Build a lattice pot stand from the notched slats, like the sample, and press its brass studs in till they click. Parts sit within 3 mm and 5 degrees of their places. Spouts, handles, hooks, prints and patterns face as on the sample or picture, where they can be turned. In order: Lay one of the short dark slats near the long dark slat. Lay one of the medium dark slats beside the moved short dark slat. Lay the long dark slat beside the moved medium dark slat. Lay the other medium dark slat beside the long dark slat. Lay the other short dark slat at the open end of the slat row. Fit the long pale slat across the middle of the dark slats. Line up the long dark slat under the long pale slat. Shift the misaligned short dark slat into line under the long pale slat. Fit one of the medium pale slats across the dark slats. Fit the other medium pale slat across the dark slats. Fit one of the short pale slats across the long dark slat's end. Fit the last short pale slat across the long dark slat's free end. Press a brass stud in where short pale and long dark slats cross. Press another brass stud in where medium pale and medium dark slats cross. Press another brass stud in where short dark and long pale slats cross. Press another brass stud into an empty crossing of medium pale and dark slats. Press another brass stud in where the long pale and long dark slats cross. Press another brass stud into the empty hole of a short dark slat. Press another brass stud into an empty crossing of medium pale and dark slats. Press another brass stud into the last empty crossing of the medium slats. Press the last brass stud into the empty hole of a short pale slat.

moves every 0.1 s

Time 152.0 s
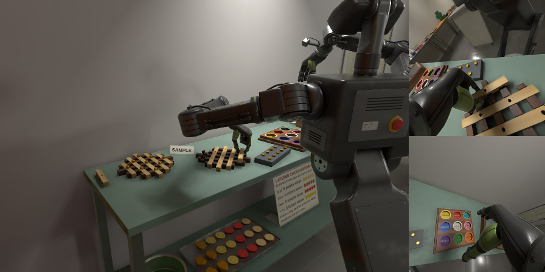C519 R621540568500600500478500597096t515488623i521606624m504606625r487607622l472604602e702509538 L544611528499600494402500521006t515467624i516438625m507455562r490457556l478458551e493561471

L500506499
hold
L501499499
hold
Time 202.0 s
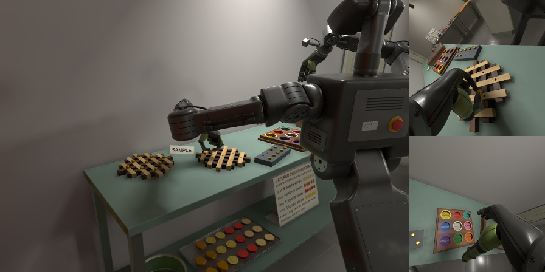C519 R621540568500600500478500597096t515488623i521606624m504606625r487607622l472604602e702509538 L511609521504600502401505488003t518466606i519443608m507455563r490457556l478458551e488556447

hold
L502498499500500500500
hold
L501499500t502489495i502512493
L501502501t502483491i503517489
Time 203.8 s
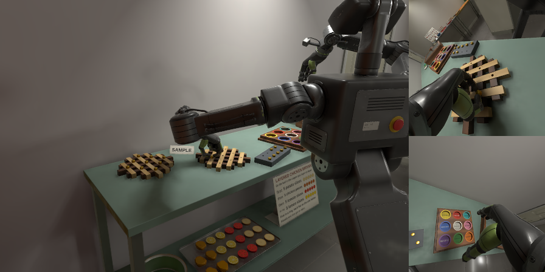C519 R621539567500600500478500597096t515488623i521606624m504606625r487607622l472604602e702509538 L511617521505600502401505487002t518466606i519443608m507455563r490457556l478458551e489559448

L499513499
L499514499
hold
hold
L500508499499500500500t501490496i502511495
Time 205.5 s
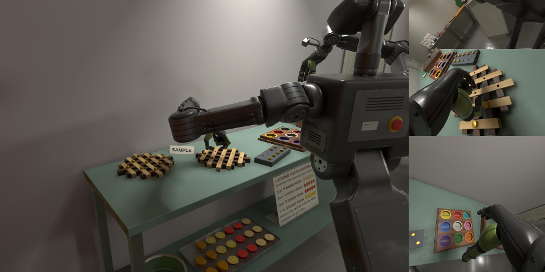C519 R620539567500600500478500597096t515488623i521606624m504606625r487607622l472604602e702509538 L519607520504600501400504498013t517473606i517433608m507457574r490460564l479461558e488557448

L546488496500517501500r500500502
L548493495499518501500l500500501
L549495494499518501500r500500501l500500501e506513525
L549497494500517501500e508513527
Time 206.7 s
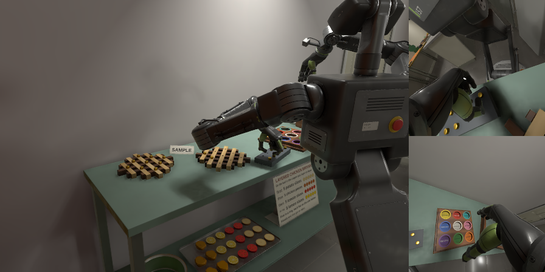C519 R621540568500600500478500597096t515488623i521606624m504606625r487607622l472604602e702509538 L573610515500600500421500562013t517473606i517433608m507457574r490460566l479461560e504576481

hold
hold
L500499499
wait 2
L502503500
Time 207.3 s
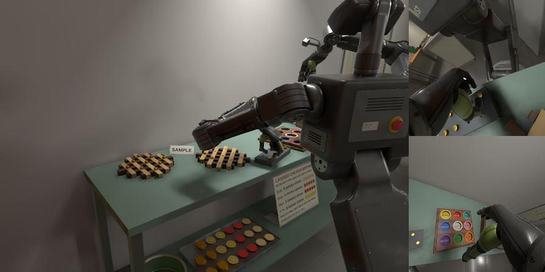C519 R621540568500600500478500597096t515488623i521606624m504606625r487607622l472604602e702509538 L573610515500600500422500562013t517473606i517433608m507457574r490460566l479461560e505577482

L504506501
L504509501
L502509500
L500507499501499500500
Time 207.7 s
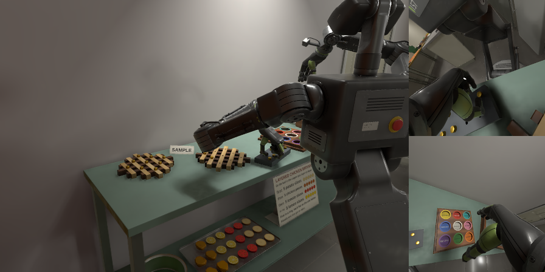C519 R621540568500600500478500597096t515488623i521606624m504606625r487607622l472604602e702509538 L574614515500600499422500562013t517473606i517433608m507457574r490460566l479461560e506579482

L500504499
L500502499
hold
hold
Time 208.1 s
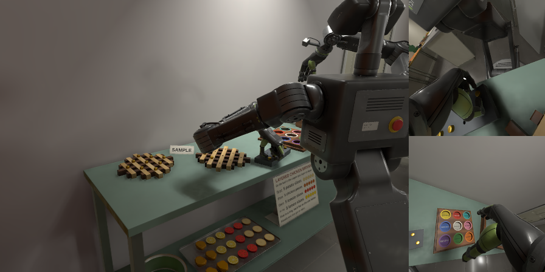C519 R621540567500600500478500597096t515488623i521606624m504606625r487607622l472604602e702509538 L574616515500600500421500562013t517473606i517433608m507457574r490460566l479461560e506579481

Lt501496501i501505500
hold
Lt500496500i500505500
Li500505500
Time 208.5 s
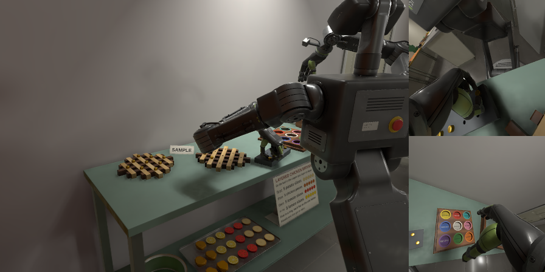C519 R621540568500600500478500597096t515488623i521606624m504606625r487607622l472604602e702509538 L574616515500600500421500562007t518469607i518438608m507457574r490460566l479461560e506579481

Lt500498500i500505500
Lt500498500i501505500
Lt500502500i501505500
Lt500498498i500503498l500500499
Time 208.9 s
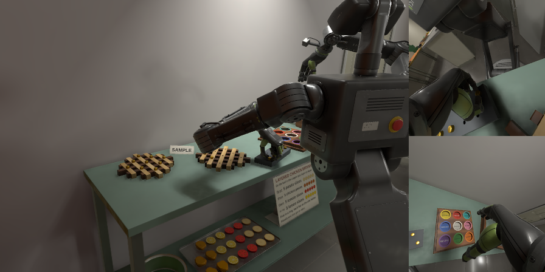C519 R621540568500600500478500597096t515488623i521606624m504606625r487607622l472604602e702509538 L574615515500600500421500562004t517469607i519443609m507457574r490460566l479461560e506579481

Lt501494497i501505496m500500497r500500497l501500498
Lt501490495i501507495l501500497
Lt501492496m500500497r500500497
L501495499t501491496i502510495m500500497r500500497l501500497
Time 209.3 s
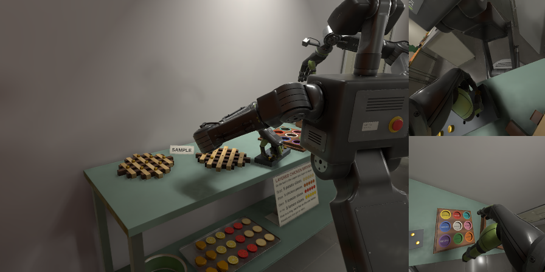C519 R621540568500600500478500597096t515488623i521606624m504606625r487607622l472604602e702509538 L574615515500600500421500562002t518466606i518443608m507456570r490460563l479461557e506579481

L501491499m500500497r500500497
L501486499m500500497r500500497l500500498
L499482499m500500497r500500497l500500498
L489480498500495500500
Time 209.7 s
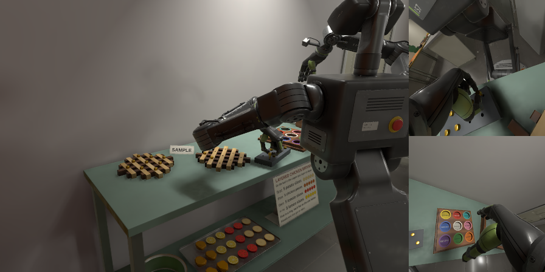C519 R621540568500600500478500597096t515488623i521606624m504606625r487607622l472604602e702509538 L573609515500600500421500561002t518466606i519443608m507456566r490460559l479461554e505577482

L477481496500490500500m500500497r500499498l500499498
L466485494500486499500
L460489494499483499500
L458493494499483499500m500499498r499499499l500499499
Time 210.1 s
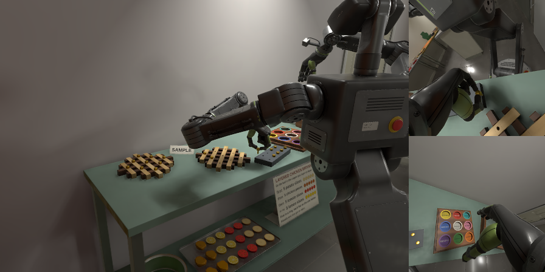C519 R621539567500600500478500597096t515488623i521606624m504606625r487607622l472604602e702509538 L558603513501600500409501542002t518466606i519443608m507456564r490459558l479460552e496570470

L458495494500483499500
L458497493500483499500
L459499494500483499500r500499499l500499499
L458501494500482499500
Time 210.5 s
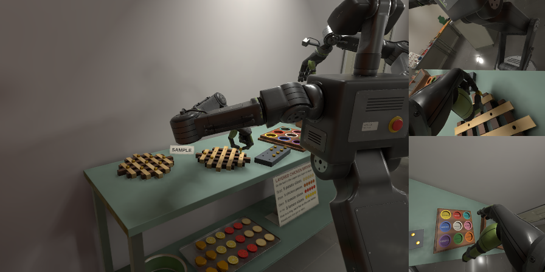C519 R621540567500600500478500597096t515488623i521606624m504606625r487607622l472604602e702509538 L539603511503600500401503517002t518466606i519443608m507455562r490458556l478459551e489560451

L459503494501483499500
L462505494501484500500
L466507495500485500500
L474509496500489500500
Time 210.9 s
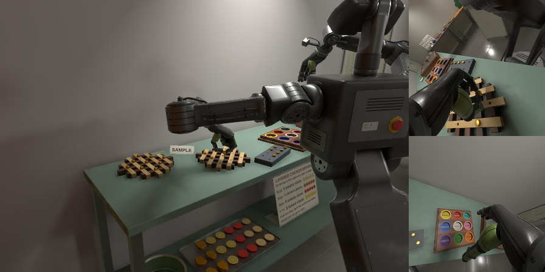C519 R621539567500600500478500597096t515488623i521606624m504606625r487607622l472604602e702509538 L522606509504600501400504493002t518466606i519443608m507455562r490458556l478458551e487548438

L483510497500493500500
L492506498500496500500
L498501499
hold
L502499499
hold
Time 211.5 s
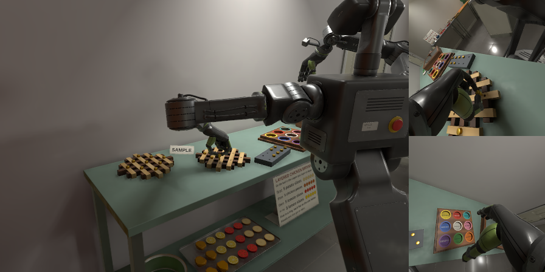C519 R621540567500600500478500597096t515488623i521606624m504606625r487607622l472604602e702509538 L519609509504600501401504488002t518466606i519443608m507455562r490458556l478458551e487545436

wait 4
L502499500
hold
hold
L502498499
hold
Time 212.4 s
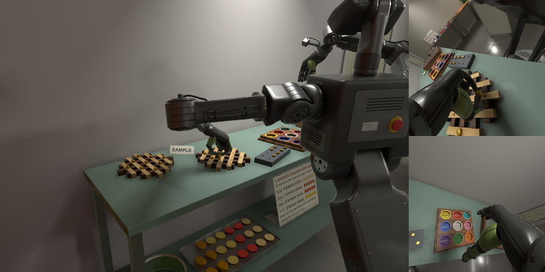C519 R621540567500600500478500597096t515488623i521606624m504606625r487607622l472604602e702509538 L519609509504600501401504488002t518466606i519443608m507455562r490458556l478458551e487545436

L501500499t501487493i503515490m500500501r500499500l500500501
L501504499t502482490i504518487
L501507500
L501507500t502481489i504520486l501500500
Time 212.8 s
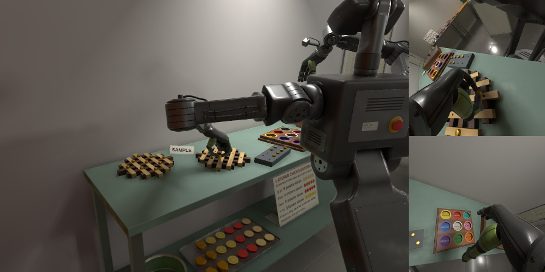C519 R621540567500600500478500597096t515488623i521606624m504606625r487607622l472604602e702509538 L519610509504600501401504488002t517466606i519443608m507455563r490457556l478458551e487546437

L501506499m500500499
L501505499t503481489
hold
L501500499
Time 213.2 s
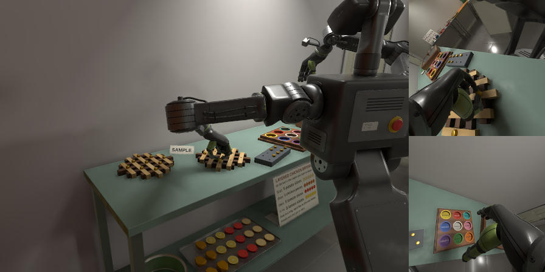C519 R621540567500600500478500597096t515488623i521606624m504606625r487607622l472604602e702509538 L519613509504600501401505488002t517466607i519443609m507455563r490457556l478458551e487547437

hold
hold
L501503499
L501507500
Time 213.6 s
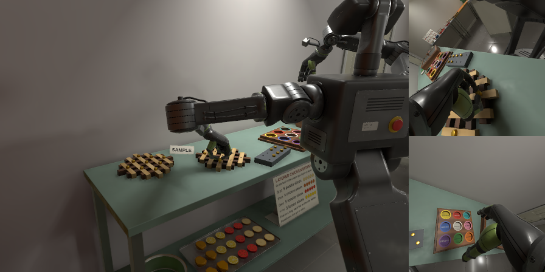C519 R621540567500600500478500597096t515488623i521606624m504606625r487607622l472604602e702509538 L519614509504600501401504488002t517466607i519443609m507455562r490457556l478458551e487547437

L501510500
L501511499
L500512499
L500514499500500500500
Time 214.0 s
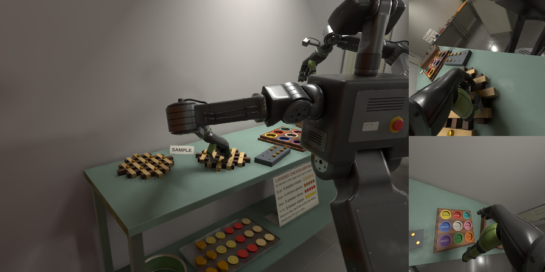C519 R621539567500600500478500597096t515488623i521606624m504606625r487607622l472604602e702509538 L519616509504600502401504488002t517466606i519443609m507455562r490457556l478458551e487549438

L500513499
L500512498i504519487
L500512498
hold
hold
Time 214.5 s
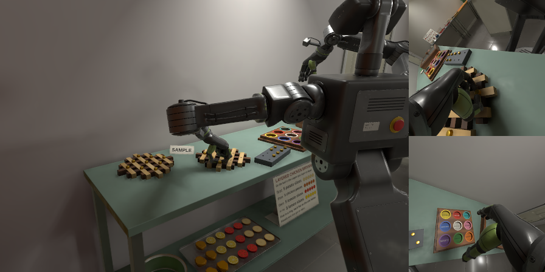C519 R621539567500600500478500597096t515488623i521606624m504606625r487607622l472604602e702509538 L519618509505600502401505488002t517466605i518442607m507455562r490457556l478458551e487549438

L501506498t501490496i502511495
L501500498t500500501i500501500
L501498498t500502500i500498500
L501497498t500505500i500496500
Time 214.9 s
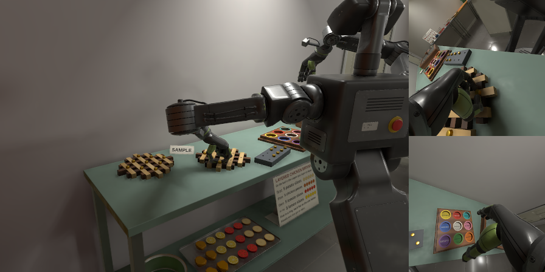C519 R620540568500600500478500597096t515488623i521606624m504606625r487607622l472604602e702509538 L519617509505600501401505488004t517467606i518441608m507455562r490457556l478458551e487549438

L502496498t500507499i499491499m500501503r500501502l500501501
L502496499t500506501i499491499m500501507r500502504l500500503
L501494499t500502501i499495500m500502507r500501503l500502505
L501491500m499500506r500501506l500501503
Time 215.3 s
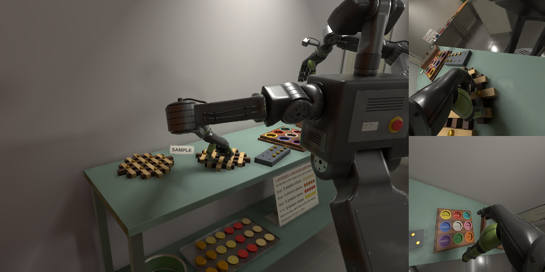C519 R621539567500600500478500597096t515488623i521606624m504606625r487607622l472604602e702509538 L519616509504600502401505488014t517474606i517432607m507457569r490459560l478459554e487548437

L501487500m499500505l501502504
L503484500500501500500m500499504r500501505
L514481502500505500500r500500502l501501503
L526480505500509501500r500500501
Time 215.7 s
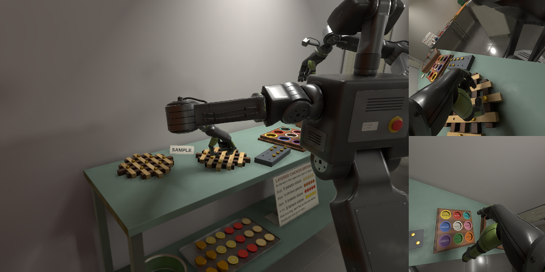C519 R620539567500600500478500597096t515488623i521606624m504606625r487607622l472604602e702509538 L522610509505600502401505491014t517473606i517432607m506457574r490460565l479461559e487547438

L538484508500513501500r500500501e501521523
L545488510500517501500
L549492511499518501500
L549495511499517501500
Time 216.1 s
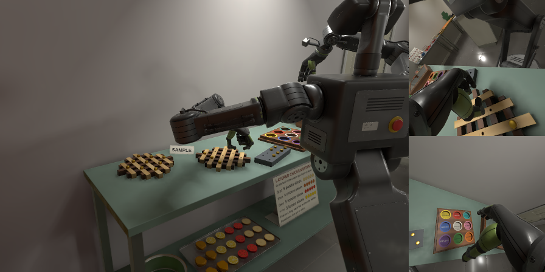C519 R621540568500600500478500597096t515488623i521606624m504606625r487607622l472604602e702509538 L542604514503600500402503518014t517473606i517432607m506456574r490460566l479461559e489559451

L549497511500517501500
L549499511500518501500
L549501511500518501500
L548504511500517501500
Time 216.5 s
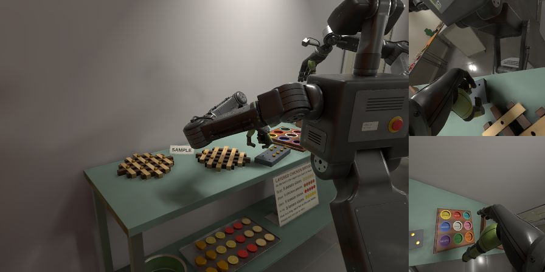C519 R621540568500600500478500597096t515488623i521606624m504606625r487607622l472604602e702509538 L563604519501600499410501543014t517473606i517432607m506456574r490460566l479461559e498572473

L545506510501516501500
L540508509501515501500e528510538
L530510506500511500500
L519511503500507500500
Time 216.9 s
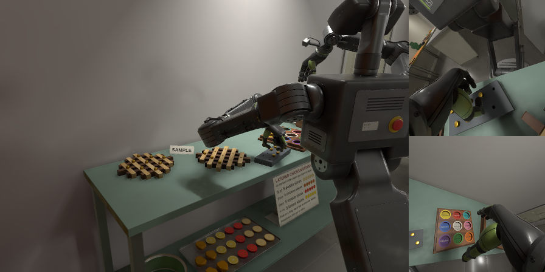C519 R621540568500600500478500597096t515488623i521606624m504606625r487607622l472604602e702509538 L579609523500600499420500560014t517473606i517432607m506456574r490460566l479461559e510577489

L510507501
L503502500501501500500
L500500499
hold
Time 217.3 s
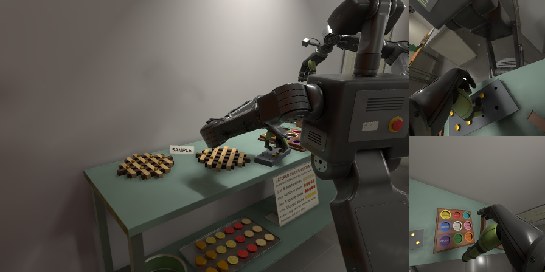C519 R621539567500600500478500597096t515488623i521606624m504606625r487607622l472604602e702509538 L580610523500600500421500562014t517473606i517432607m506456574r490460566l479461559e512578491

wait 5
L499500499
hold
L500499499
hold
L501499499
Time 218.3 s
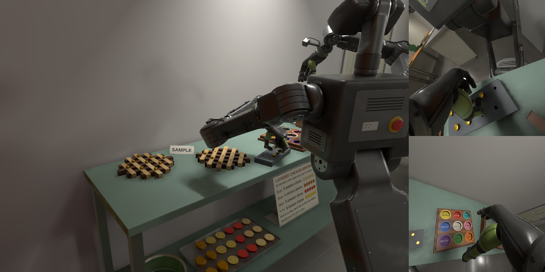C519 R621540568500600500478500597096t515488623i521606624m504606625r487607622l472604602e702509538 L580610523500600500421500562014t517473606i517432607m506456574r490460566l479461559e512578490

L500502499500501500500
L500506499
L500509499
L500510499
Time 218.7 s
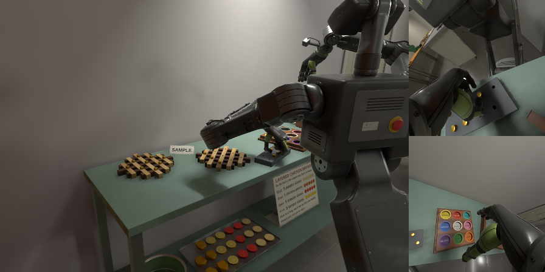C519 R621540568500600500478500597096t515488623i521606624m504606625r487607622l472604602e702509538 L580613523500600500422500562014t517473606i517432607m506456574r490460566l479461559e512579490

L500507499
L500504499500500500500
L500502499
hold
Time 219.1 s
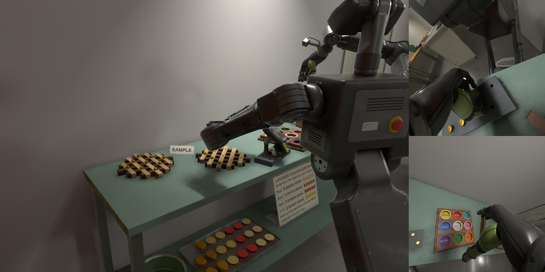C519 R621540568500600500478500597096t515488623i521606624m504606625r487607622l472604602e702509538 L580616523500600500422500562014t517473606i517432607m506456574r490460566l479461559e512580489

hold
Lt501495500i501505500
hold
Li500505500
Li500505500
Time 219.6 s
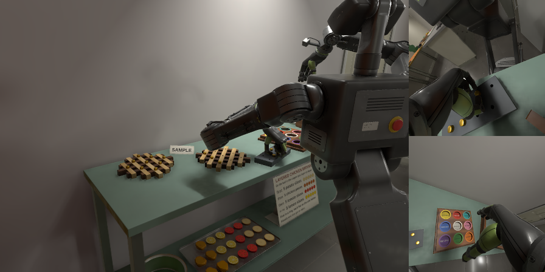C519 R621540568500600500478500597096t515488623i521606624m504606625r487607622l472604602e702509538 L580616523500600500422500562007t518469606i518437608m506456574r490460566l479461559e512580489

Li501505500
Lt500498500i501505500
Lt500497500i501505500
Lt500499499i500501499
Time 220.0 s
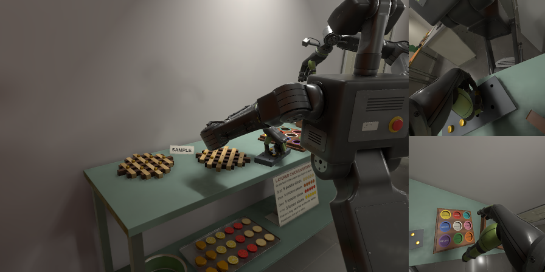C519 R621540568500600500478500597096t515488623i521606624m504606625r487607622l472604602e702509538 L580615523500600500422500562003t518467607i519442608m507456574r490460566l479461559e512580489

Lt500496497i500504497m500500498r500500498l500499498
Lt501493496i501507495m500500497r500500497l501500497
Lt501492496i502508496m500500497r500500497l501500497
L500495499t501491496i502510495m500500497r500500497l501500497
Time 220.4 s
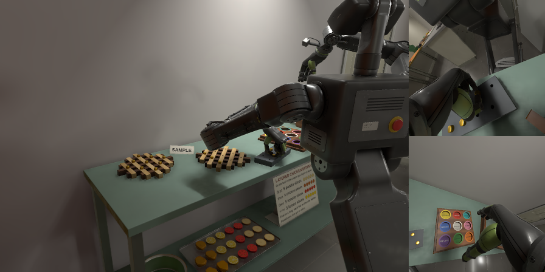C519 R621540568500600500478500597096t515488623i521606624m504606625r487607622l472604602e702509538 L580615523500600500422500562002t518466606i518442608m507456572r490460564l479461557e512580489

L500491499m500500497r500500497
L501486500m500500497r500500497l500500498
L499482500500499500500m500500497r500500497l500500498
L488479502500495499500
